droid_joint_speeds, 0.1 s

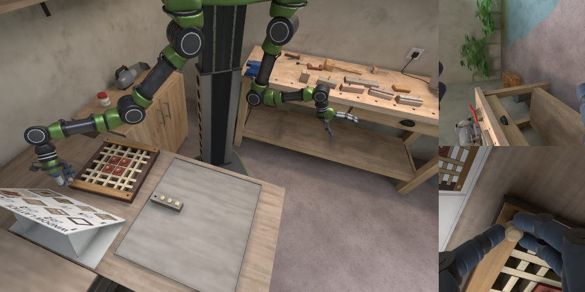R joints 82 41 54 37 -89 104, 229 -832 67, -5 4 -100, -100 6 5, 9, tips 0 -15 145, 12 10 145, -12 13 146. L joints 43 -14 132 0 -92 0, 402 520 149, 66 62 -42, -31 -28 -91, 126, tips 0 75 145, 12 -74 147, -12 -74 147. Torso joints 662. Base. Camera 915 -400 882, -61 25 -75, 34 94 4

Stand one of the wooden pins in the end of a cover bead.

[-0.01, -0.01, 0.02, 0.00, 0.00, 0.01, 0.89, 0.000, -0.014, 0.002, 0.000, 0.014, 0.000, 0.000, 0.018, 0.002, 0.00, 0.00, -0.01, 0.00, 0.00, 0.00, 0.00, 0.000, 0.000, 0.000, 0.000, 0.000, 0.000, 0.000, 0.000, 0.000, 0.000, 0.000, 0.000, 0.00]
